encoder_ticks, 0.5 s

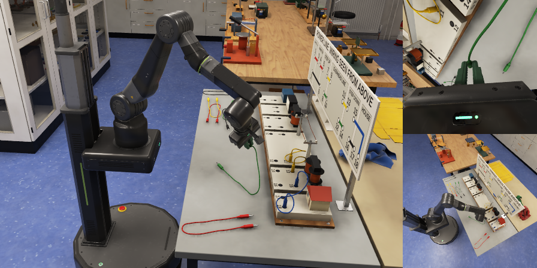R joints 29 41 73 37 73 3, 561 -190 129, 24 52 -82, -65 -55 -53, 10. Torso joints 425. Base. Camera 460 -1435 854, -6 87 -49, 100 7 2
2376,2518,2876,2465,2875,2087,10,425,0,0,2048

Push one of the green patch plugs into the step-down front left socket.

2361,2478,2898,2494,2691,1748,0,425,0,0,2048
